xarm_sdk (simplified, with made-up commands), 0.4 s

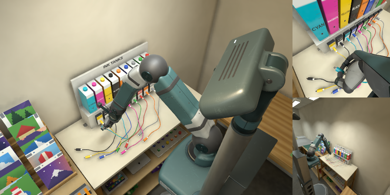R 556 141 136, 19 65 -73, 29 -75 -59, 2, tips 18 34 106, 19 57 108, 7 45 63. Base. Camera -110 531 1197, 46 -50 -74, -73 -68 1
arm.set_servo_cartesian([556.3, 141.3, 135.7, -140.9, -19.4, 6.1])
arm.set_gripper_position(14)
arm.move_thumb(17.9, 34.3, 105.8)
arm.move_index(18.5, 56.6, 107.6)
arm.move_middle(6.8, 45.1, 62.8)
base.move(0.0, 0.0, 0.0)

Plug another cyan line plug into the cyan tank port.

arm.set_servo_cartesian([588.4, 121.3, 149.0, -138.3, -14.4, -9.1])
arm.set_gripper_position(0)
arm.move_thumb(17.9, 39.3, 102.8)
arm.move_index(19.5, 49.6, 103.6)
arm.move_middle(6.8, 45.1, 62.7)
base.move(0.2, 0.0, 0.0)
